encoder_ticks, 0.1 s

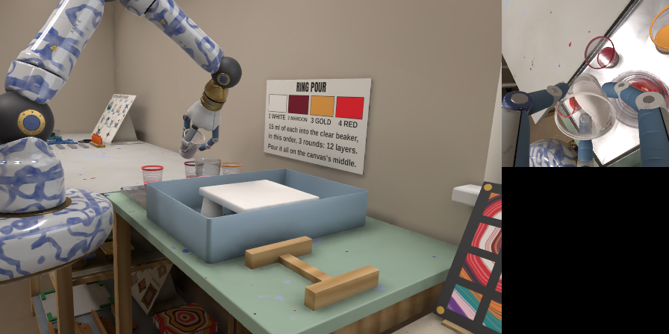R joints -14 24 -23 108 52 71 46, 479 130 151, -5 65 -76, 14 -75 -65, 45, tips 0 -31 147, 27 16 147, -26 15 146. Torso joints 466. Base. Camera 5 -863 290, 56 81 -18, 83 -56 4
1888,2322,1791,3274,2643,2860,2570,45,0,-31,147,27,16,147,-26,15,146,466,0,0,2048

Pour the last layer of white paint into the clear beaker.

1836,2273,1775,3310,2539,2800,2591,30,0,-22,144,16,8,143,-16,9,143,466,0,0,2048
